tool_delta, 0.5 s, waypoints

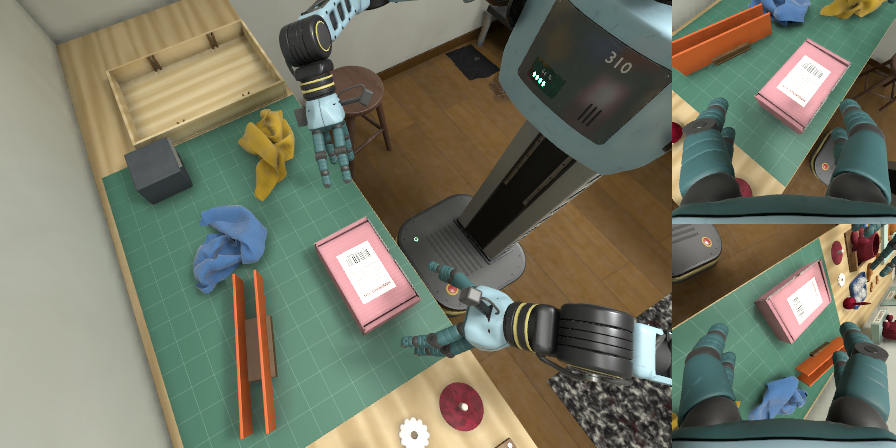R -15 545 371, 23 77 -60, -6 -61 -79, 112, tips 18 -66 131, 19 66 131, -19 66 131, -19 -66 131. L 130 557 101, -65 71 29, 41 0 91, 112, tips 19 66 131, 19 -66 131, -19 -66 131, -19 66 131. Base. Camera 731, -4 91 41, 100 4 0

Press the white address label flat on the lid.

R499500500500500500499t500500500i500500500m500499500r500500500 L498499498500499500500t500500500i500500500m500500500r500500500 B500500500
